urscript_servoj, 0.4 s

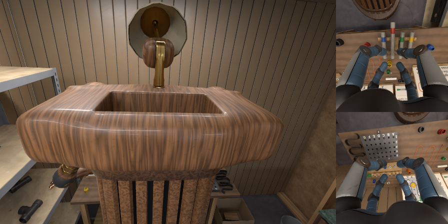R joints 79 63 -99 127 63 -99 8, 500 -342 359, 0 0 -100, 77 64 0, 46, tips 0 -33 179, 32 0 179, 0 32 179, -32 0 179. L joints 79 38 -124 123 31 -98 9, 413 156 178, 0 1 -100, -68 74 1, 45, tips 0 33 179, 33 0 179, 0 -32 179, -33 0 179. Torso joints 677. Base. Camera -524 14 1127, 92 -9 -39, -8 -100 5
servoj([1.3784, 1.1060, -1.7363, 2.2207, 1.1012, -1.7217, 0.1446]) # right
rq_move(195) # right
set_thumb([0.000, -0.033, 0.179]) # right
set_index([0.032, 0.000, 0.179]) # right
set_middle([0.000, 0.032, 0.179]) # right
set_ring([-0.032, 0.000, 0.179]) # right
servoj([1.3821, 0.6669, -2.1632, 2.1466, 0.5395, -1.7143, 0.1500]) # left
rq_move(196) # left
set_thumb([0.000, 0.033, 0.179]) # left
set_index([0.033, 0.000, 0.179]) # left
set_middle([0.000, -0.032, 0.179]) # left
set_ring([-0.033, 0.000, 0.179]) # left
set_torso([0.677])
set_base([0.000, 0.000, 0.0000])

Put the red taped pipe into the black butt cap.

servoj([1.3797, 1.1058, -1.7380, 2.2208, 1.0998, -1.7212, 0.1440]) # right
set_thumb([0.000, -0.034, 0.179]) # right
set_index([0.033, 0.000, 0.179]) # right
set_middle([0.000, 0.033, 0.179]) # right
set_ring([-0.033, 0.000, 0.179]) # right
servoj([1.4777, 0.7056, -2.3944, 2.1049, 0.4532, -1.5531, 0.2102]) # left
rq_move(195) # left
set_index([0.033, 0.000, 0.178]) # left
set_middle([0.000, -0.033, 0.178]) # left
set_ring([-0.033, 0.000, 0.178]) # left
set_base([0.001, 0.001, 0.0006])
